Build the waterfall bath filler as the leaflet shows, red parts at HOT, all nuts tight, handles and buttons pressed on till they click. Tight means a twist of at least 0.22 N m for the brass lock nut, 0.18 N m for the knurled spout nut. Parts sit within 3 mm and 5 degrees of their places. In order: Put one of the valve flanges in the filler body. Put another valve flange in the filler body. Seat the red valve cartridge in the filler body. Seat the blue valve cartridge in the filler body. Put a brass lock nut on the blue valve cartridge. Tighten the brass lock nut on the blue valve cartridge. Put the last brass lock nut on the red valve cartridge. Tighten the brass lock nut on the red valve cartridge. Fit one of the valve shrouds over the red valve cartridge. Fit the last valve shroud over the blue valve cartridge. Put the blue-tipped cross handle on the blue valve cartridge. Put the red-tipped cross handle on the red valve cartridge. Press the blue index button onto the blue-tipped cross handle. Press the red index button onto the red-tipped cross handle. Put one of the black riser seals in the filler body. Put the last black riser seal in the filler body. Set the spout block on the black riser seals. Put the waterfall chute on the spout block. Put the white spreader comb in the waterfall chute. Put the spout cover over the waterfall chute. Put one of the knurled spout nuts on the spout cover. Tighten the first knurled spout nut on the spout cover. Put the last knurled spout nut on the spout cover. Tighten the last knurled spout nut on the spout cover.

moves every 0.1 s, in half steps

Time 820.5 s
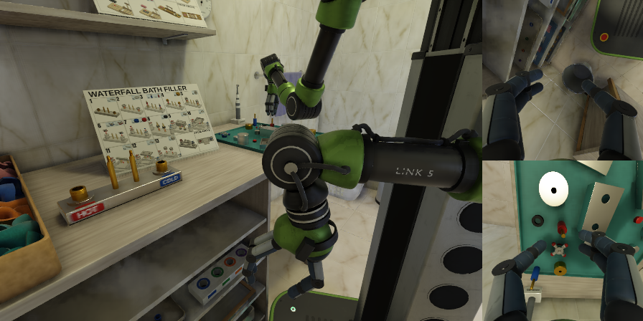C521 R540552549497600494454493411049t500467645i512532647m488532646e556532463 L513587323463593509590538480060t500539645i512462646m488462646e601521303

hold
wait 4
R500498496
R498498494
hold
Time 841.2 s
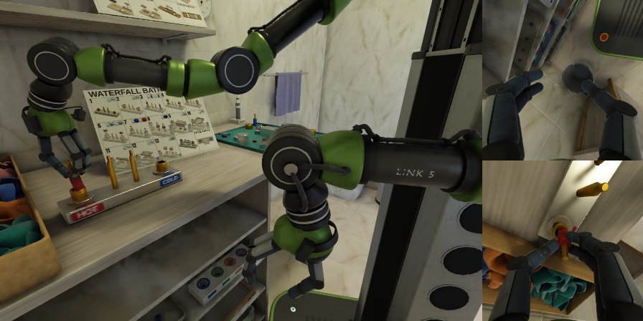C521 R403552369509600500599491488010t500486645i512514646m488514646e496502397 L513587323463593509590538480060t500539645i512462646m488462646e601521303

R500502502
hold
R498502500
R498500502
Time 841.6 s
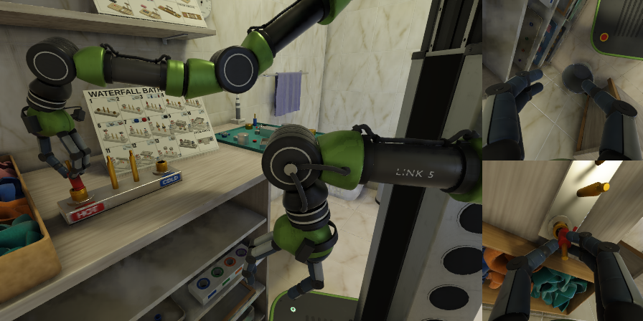C521 R402552369509600500599491488010t500486645i512514646m488513646e496501397 L513587323463593509590538480060t500539645i512462646m488462646e601521303

hold
hold
R498496504
R500498504
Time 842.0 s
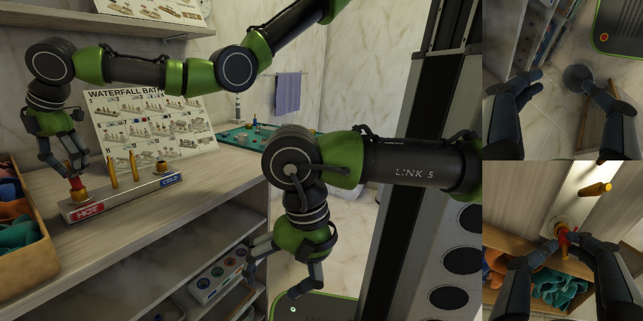C521 R402552369509600500599491488010t500486645i512514646m488513646e495501397 L513587323463593509590538480060t500539645i512462646m488462646e601521303

R500500502
R504502500
R504504500
R504506502
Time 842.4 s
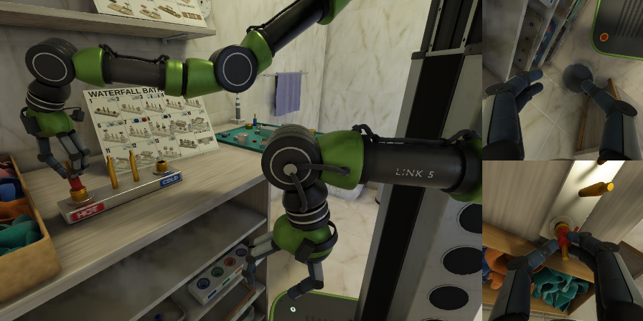C521 R402553369509600500599491488010t500486645i512513646m488513646e495501397 L513587323463593509590538480060t500539645i512462646m488462646e601521303

R504508502
R502508502
R502506502
R504506502
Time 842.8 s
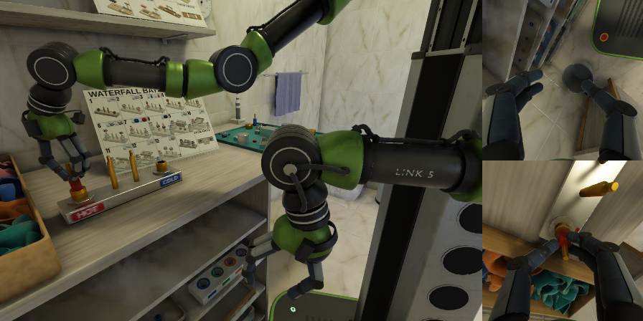C521 R402554369509600500599491488010t500486645i512513646m488513646e495501397 L513587323464593509590538480060t500539645i512462646m488462646e601521303

R504506502
R504508502
R504510502502500500500
R504512502
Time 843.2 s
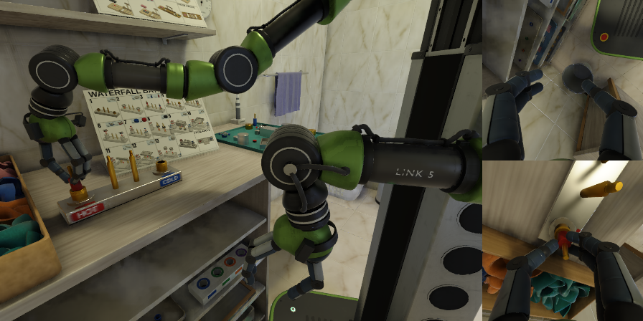C521 R402556369509600500599491488010t500486645i512514646m488513646e496501397 L513587323463593509590538480060t500539645i512462646m488462646e601521303

R504512500
R504510500
R504510500500500502500
R504510502
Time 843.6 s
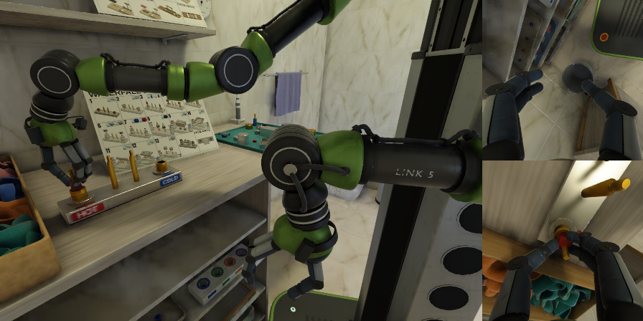C521 R402558369508600501599492488010t500486645i512514646m488513646e496501397 L513587323463593509590538480060t500539645i512462646m488462646e601521303

R504510502
R504510502
R504512502
R504512500
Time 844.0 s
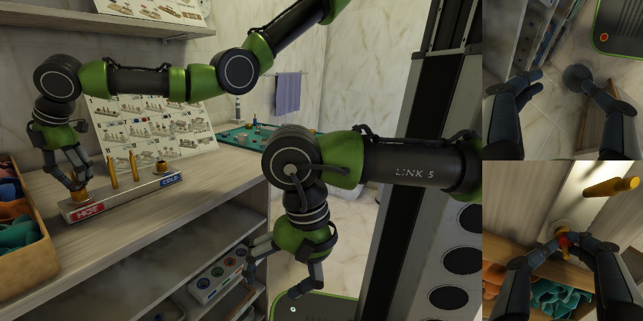C521 R402560369508600501599492488010t500486645i512514646m488513646e496502397 L513587323463593509590538480060t500539645i512462646m488462646e601521303

R504512500500500502500
R506512500
R506514500
hold
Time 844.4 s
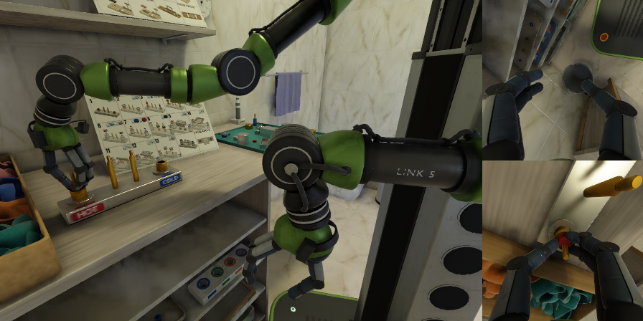C521 R402560369506600500599494488010t500486645i512514646m488513646e497502397 L513587323463593509590538480060t500539645i512462646m488462646e601521303

R504514502
R504512502
R504510502498500500500
hold
R500500500500500500500
hold
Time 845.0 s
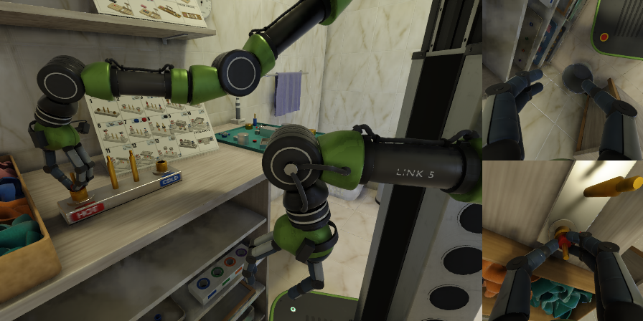C521 R402560369506600500599494488010t500486645i512514646m488514646e497503397 L513587323463593509590538480060t500539645i512462646m488462646e601521303

R500500500
hold
hold
R502498500
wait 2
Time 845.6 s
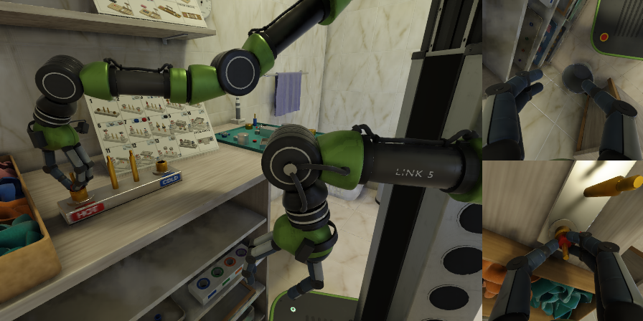C521 R402560369507600500599493488010t500486645i512514646m488514646e497503397 L513587323463593509590538480060t500539645i512462646m488462646e601521303

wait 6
Rt500507497i500494498m500494498
R502500502t500499500i500499500m500499500
Rt500498500i500501500m500501500
Rt500498500i500503500m500503500
Rt500497500i500504500m500504500
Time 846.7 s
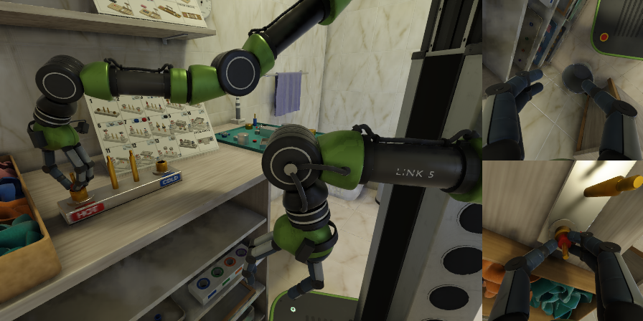C521 R402560369507600500599494488015t500484645i512516646m488516646e497503397 L513587323463593509590538480060t500539645i512462646m488462646e601521303

Rt500494500i500507500m500507500
Rt500494500i500507500m500508500
Ri500507500m500507500
Ri500503500m500503500
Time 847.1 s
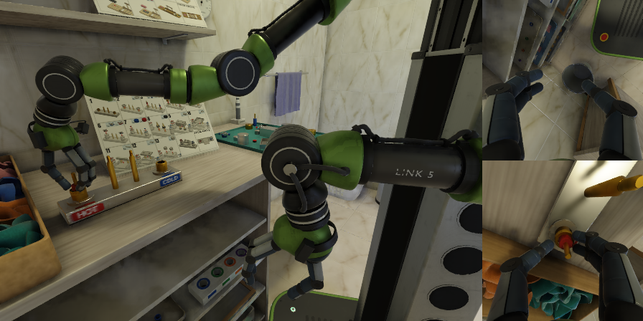C521 R402560369507600500599493488029t500478645i512523646m488523646e497503397 L513587323463593509590538480060t500539645i512462646m488462646e601521303

R502498500i500500501m500500501
R502496500i500498500
hold
R502486502i500499500m500499500
R502472502
R502450502
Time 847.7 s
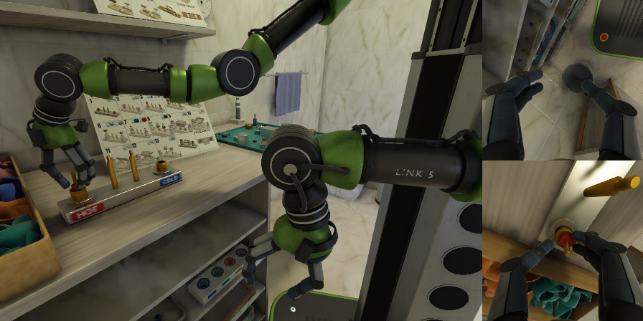C521 R402559369507600500599493488028t500477645i512522647m488523647e497503397 L513587323463593509590538480060t500539645i512462646m488462646e601521303

R502426500
R504414500
R504412500
R504424502
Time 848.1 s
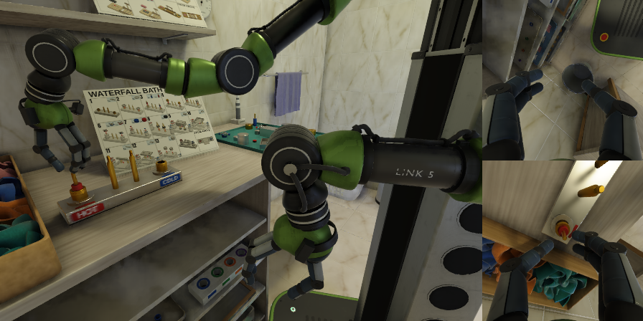C521 R402547369506600500599494488028t500477645i512522647m488523647e496502397 L513587323463593509590538480060t500539645i512462646m488462646e601521303

R502442502
R502462502
R502478502
hold
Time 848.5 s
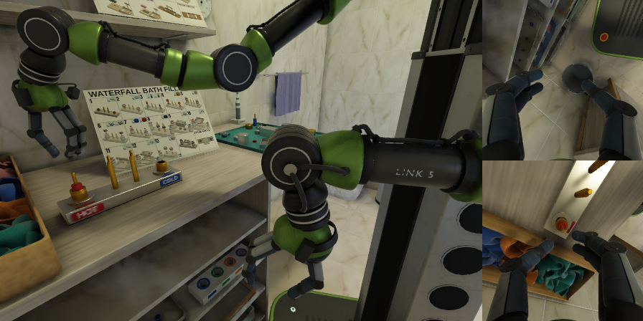C521 R402539369506600500599494488028t500477645i512522647m488523647e495500396 L513587323463593509590538480060t500539645i512462646m488462646e601521303

hold
hold
hold
B498498505
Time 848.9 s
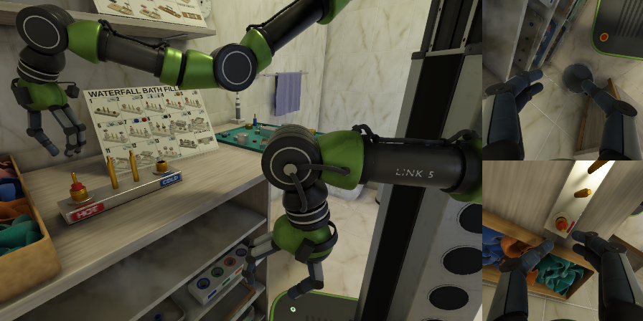C521 R402539369507600500599493488028t500477645i512522647m488523647e495500396 L513587323463593509590538480060t500539645i512462646m488462646e601521303

B493491518
B487481535
B481472550
R510494507 B478467559
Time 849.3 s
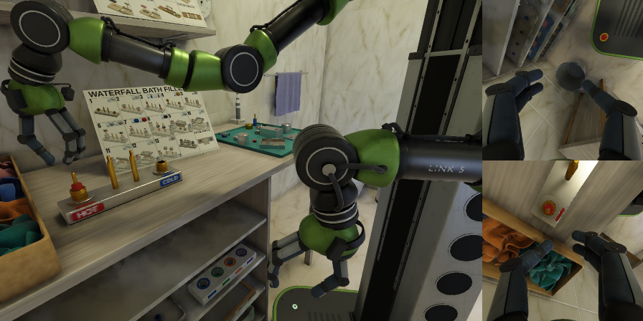C521 R410539356507600501600493499028t500477645i512522647m488523647e499501395 L526587323463593504592537490060t500539645i512462646m488462646e613521311

B477466561
B480470555
B484477543
B491487525
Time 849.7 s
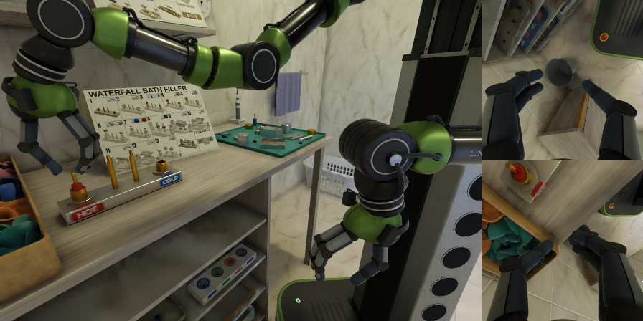C521 R424538343506600502599494514028t500477645i512522647m488523647e506500393 L543586327462593499592538504060t500539645i512462646m488462646e632521329

hold
hold
hold
hold
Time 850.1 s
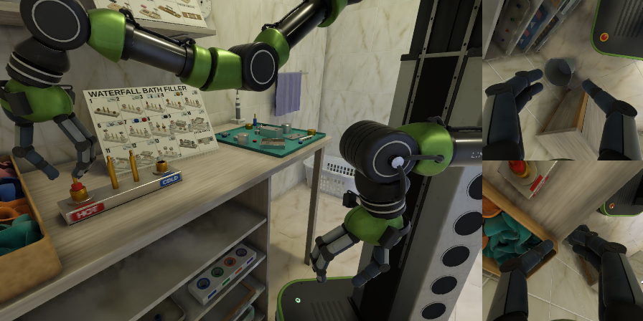C521 R423539341507600502599493515028t500477645i512522647m488523647e506500392 L543587326463593499593537505060t500539645i512462646m488462646e634521331

hold
hold
hold
hold
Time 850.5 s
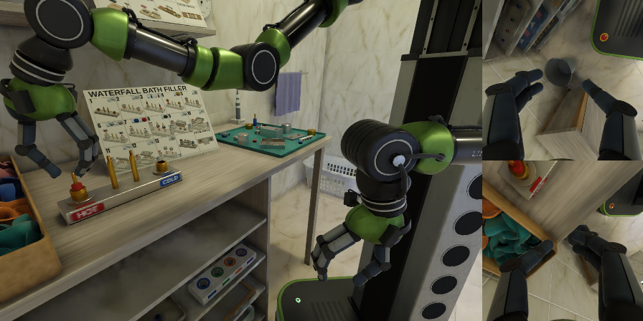C521 R424539342506600502599494515028t500477645i512522647m488523647e506500393 L543587327462593499593538505060t500539645i512462646m488462646e634521331

hold
hold
hold
hold
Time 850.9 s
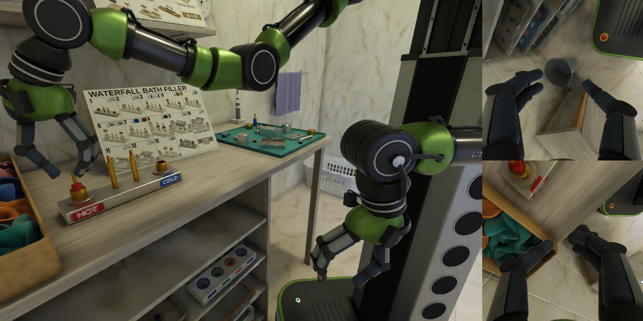C521 R424539341506600502599493515028t500477645i512522647m488523647e506500392 L543587326463593499593538505060t500539645i512462646m488462646e634521331

hold
R505478510500502500500
R510462523500504500500
R524456556500512500500
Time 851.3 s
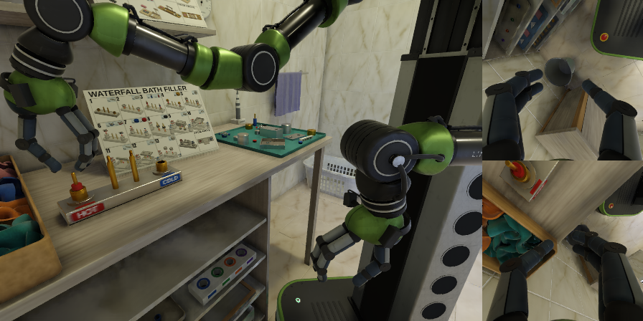C521 R425536343506600502599494513028t500477645i512522647m488523647e507500393 L543587326463593499593537505060t500539645i512462646m488462646e634521331

R539466593500520500500
R553482626500526500500
R561494647500530500500
R565502655500532498500
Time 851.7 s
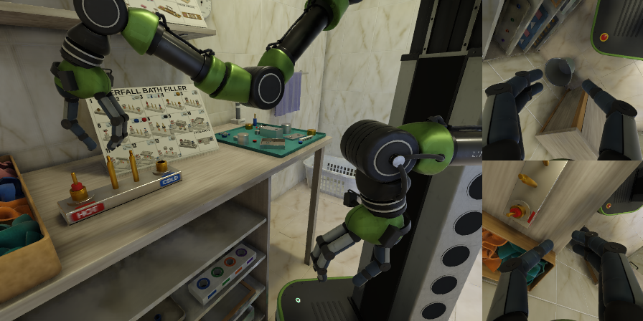C521 R432533362506600500600494499028t500477645i512522647m488523647e512512401 L543587326463593499593538505060t500539645i512462646m488462646e634521331

R566506657500534498500
R568508660500534498500
R568510660500536498500
R568508660502534498500
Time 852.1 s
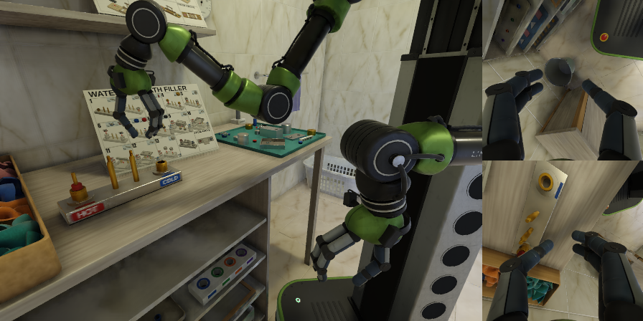C521 R442534388506600498598494480028t500477645i512522647m488523647e520524414 L543587326463593499593538505060t500539645i512462646m488462646e634521331

R568508660502534498500
R566508659502534498500
R566510659502534498500
R566510659502534498500
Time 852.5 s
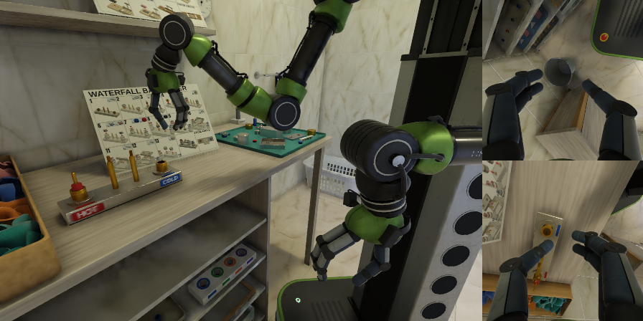C521 R451536413506600498592494462028t500477645i512522647m488523647e529531425 L543587327462593499593538505060t500539645i512462646m488462646e634521331

R568510660502534498500
R568508660500534500500
R568508658500536500500
R566508657500536500500
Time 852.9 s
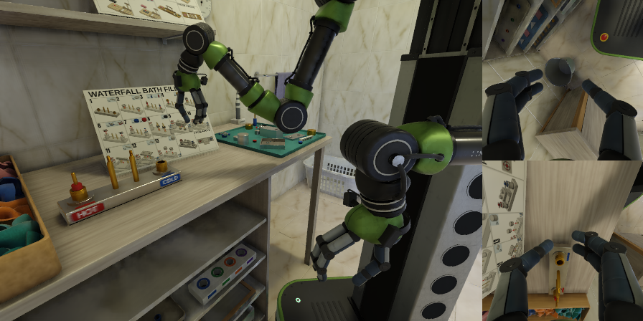C521 R461537439505600496584494445028t500477645i512522647m488523647e537536435 L543587327462593499593538505060t500539645i512462646m488462646e634521331

R566508657502534498500
R566508657502534498500
R566510657502534498500
R566510657502534500500
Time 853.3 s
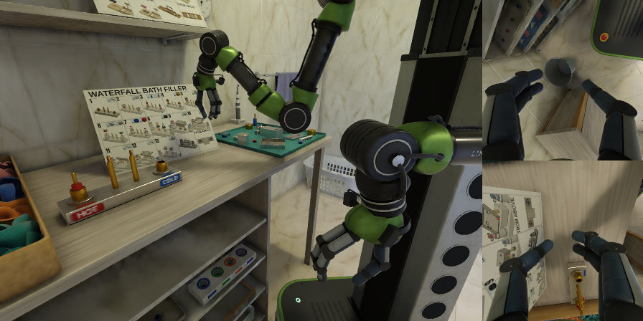C521 R471539464505600495572493431028t500477645i512522647m488523647e544538442 L543587327462593499593538505060t500539645i512462646m488462646e634521331

R566510657502534500500
R566508659502534500500
R568508660502534498500
R568508658502534498500
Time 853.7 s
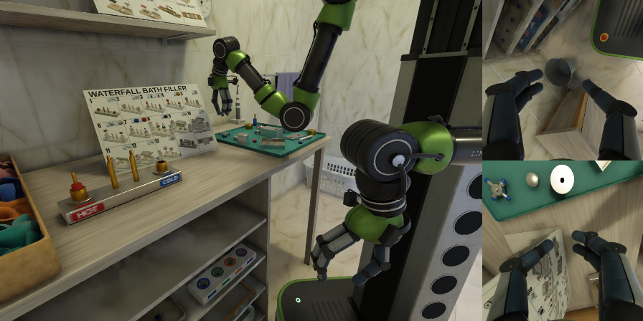C521 R481540490504600494557493418028t500477645i512522647m488523647e548538448 L543587327462593499593538505060t500539645i512462646m488462646e634521331

R566508657502534500500
R566510657502534500500
R566508659502534500500
R566508659502534500500
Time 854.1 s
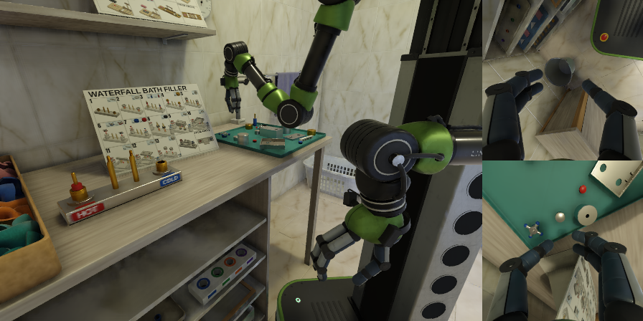C521 R491542515503600493541493409028t500477645i512522647m488523647e548537456 L543587327462593499593538505060t500539645i512462646m488462646e634521331

R566508659502534500500
R566508657502534500500
R566508657502534498500
R566508657502534498500
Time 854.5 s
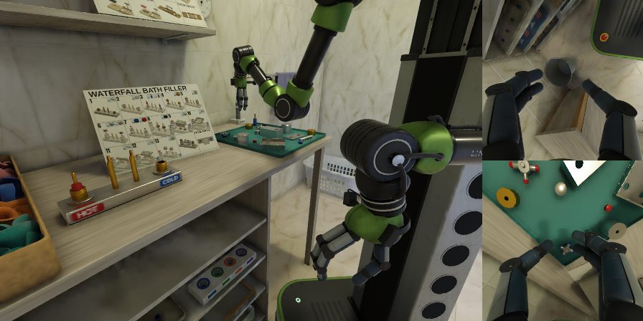C521 R500543540502600493523493403028t500477645i512522647m488523647e547534468 L543587327462593499593538504060t500539645i512462646m488462646e634521331

R566508659502534500500
R566508659502536500500
R566508657504534500500
R565510653504534500500
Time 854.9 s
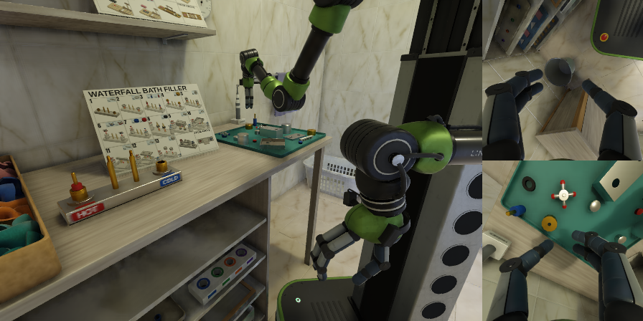C521 R510545566500600492504492400028t500477645i512522647m488523647e546527482 L543587327462593498593538504060t500539645i512462646m488462646e634521331

R562514643502532500500
R551520622502528500500
R541528595502520500500
R526532560504512498500
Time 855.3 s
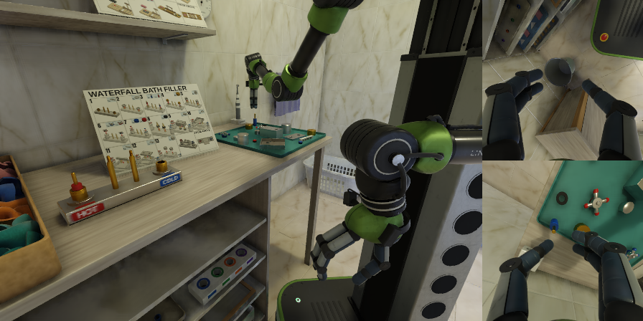C521 R518549585499600492490492401028t500477645i512522647m488523647e547519495 L543587327462593498593538504060t500539645i512462646m488462646e634521331

R514532531
R505522512502504500500
R502514502
hold
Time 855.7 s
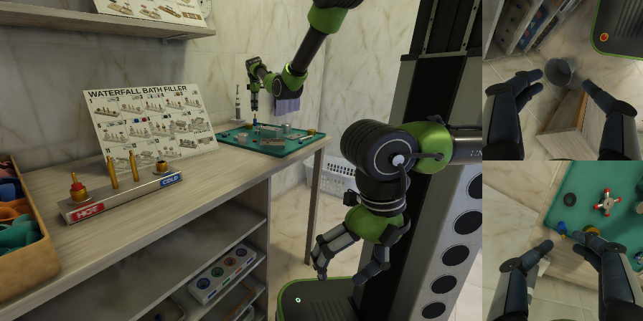C521 R519552588499600493488493401028t500477645i512522647m488523647e547518496 L543587327462593498593538505060t500539645i512462646m488462646e634521331

hold
hold
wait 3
R500498496
R498498494
